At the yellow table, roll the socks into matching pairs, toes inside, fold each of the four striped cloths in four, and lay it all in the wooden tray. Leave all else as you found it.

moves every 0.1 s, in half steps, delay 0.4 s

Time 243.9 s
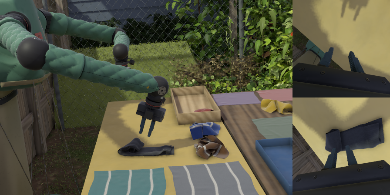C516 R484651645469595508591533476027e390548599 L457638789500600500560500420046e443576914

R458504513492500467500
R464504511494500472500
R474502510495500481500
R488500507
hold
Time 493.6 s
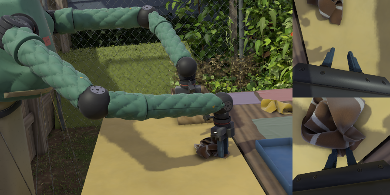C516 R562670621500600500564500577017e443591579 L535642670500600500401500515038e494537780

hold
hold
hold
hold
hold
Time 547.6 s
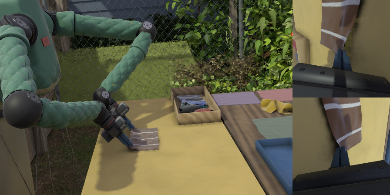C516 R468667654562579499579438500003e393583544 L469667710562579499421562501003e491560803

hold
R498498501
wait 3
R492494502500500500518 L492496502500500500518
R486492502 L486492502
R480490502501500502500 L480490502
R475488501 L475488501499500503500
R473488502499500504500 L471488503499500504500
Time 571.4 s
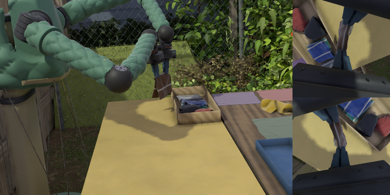C516 R505619777512599511580497440003e460589654 L517619793493599486420503560003e478504904

R562498552500474494500 L544498562498474494500
R564496551500474494500 L543498558499474496500e488512523
R566496551498474494500 L546498555499472496500e491530524
R567498548498474494500 L551496551500472494500e490542528
R569498546500474494500 L551500549500474494500
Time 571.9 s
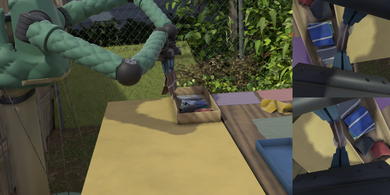C516 R519619791511599512593494462003e470585668 L527619810500599484408506538003e471508918

R569500541500478494500 L555500544500480494500
R572500536500484492500 L560500538500484492500
R575502531500490492500 L565502534500488492500
R576504529501492491500e520486565 L568504531500490492500e516522483
R577508526501492489500 L572510528499492490500e522522476
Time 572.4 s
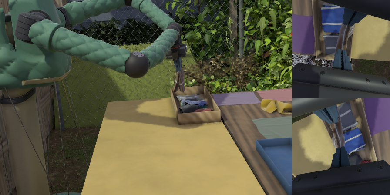C516 R537619804512598514598490485003e478581683 L540619825507598483402510515003e466513927

R574512521501494489500 L571514520499492490500e527526471
R569524512498496488500 L565524513501494489500e531534465
R564532503500496487500 L561530506500496487500e532536463
R548536500501498489500 L547534502501498489500
R530528497500500492500 L530526497500498492500
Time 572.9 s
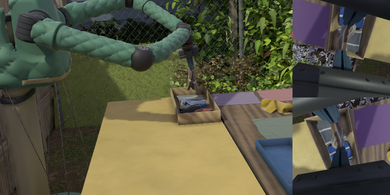C516 R558621814516597515599484497003e483577697 L558621835516597484401516504003e467516927

R514514498 L514514498
L502502499
L496494499501500497500
hold
hold
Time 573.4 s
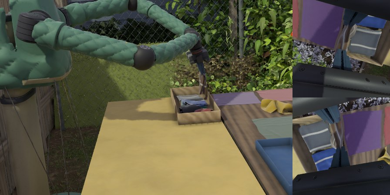C516 R572630817524596515597476500003e484578705 L573629837524596484403524500003e471522921

hold
hold
hold
hold
L497496499500500500500
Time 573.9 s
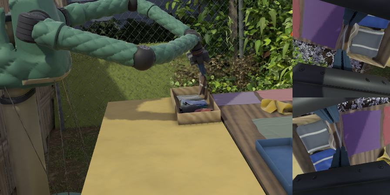C516 R573630816525596515597475500003e484578705 L573630837525595484403526500003e471522921

hold
hold
L497496497
hold
R497498499 L497498499
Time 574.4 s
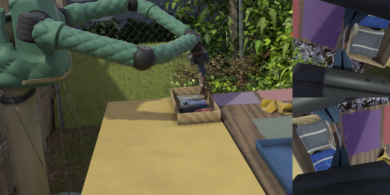C516 R573630816525596515597475500003e484578705 L573630837525596484403525500003e472522921

R497508499501500497500 L497508499499500498500
R496520499501500496500 L496520501501500496500
R496530499500500494500 L496528501500500494500
R494530502500500492500 L494530500500500492500e512524486
R482526502500500492500 L479526500500500494500
R465516501500500494500 L465514501500500494500
R454510500501500496500 L454512502500500494500e491532518
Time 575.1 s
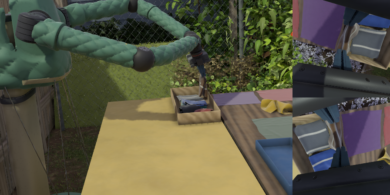C516 R573633817527595515596473500003e483580705 L573633837527595484404527500003e472524921

R452512500501500496500 L452512500500500494500e485542526
R454518502500500494500 L453518502501500496500e488540521
R458520500500500494500 L458518500500500494500
R461522497500500494500e492518494 L460524500500500494500
R461522497501500496500 L461522497500500494500
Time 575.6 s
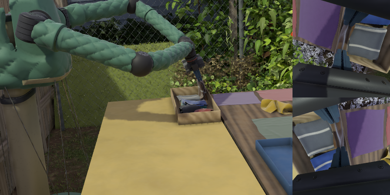C516 R566639817532593515595468500003e481584701 L566640838532593484405533501003e469526925

R460524500501500496500 L461524497500500494500
R462526499500500494500 L460524500
R464526499498500494500 L463526501500500494500
R465528501498500494500 L465528501500500494500
R468530499500500494500 L468530497500500494500
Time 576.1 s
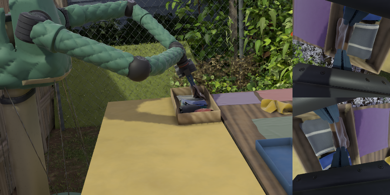C516 R556646817537592516593463499003e478589696 L556646838537591484407538500003e465531931

R468532499 L468532499
R472532498501500496500 L470532499499500496500e501528497
R473532500 L472532498499500496500e505524494
R475526499 L477526499e505520494
R480514498 L481516500e506520492
